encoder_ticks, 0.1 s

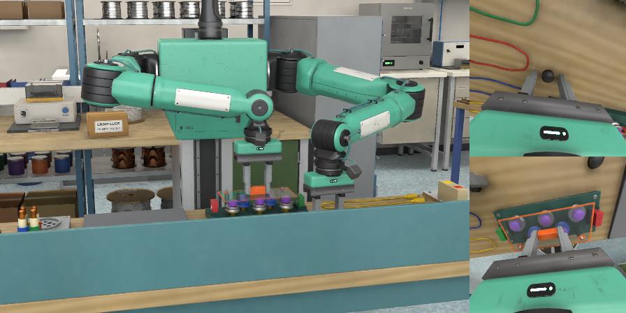R joints 93 11 -98 96 -88 82 -98, 524 60 75, 0 0 -100, 6 -100 0, 39. L joints 80 40 -90 93 82 -84 62, 627 210 15, 0 0 -100, 15 -99 0, 44. Torso joints 641. Base. Camera 1965 -222 500, -96 15 -23, 15 99 0
3102,2169,931,3138,1044,2982,928,39,2962,2503,1023,3102,2983,1094,2752,44,641,0,0,2048

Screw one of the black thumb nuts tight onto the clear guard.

3102,2169,931,3139,1044,2982,928,29,2963,2503,1022,3107,2976,1094,2757,4,641,0,0,2048
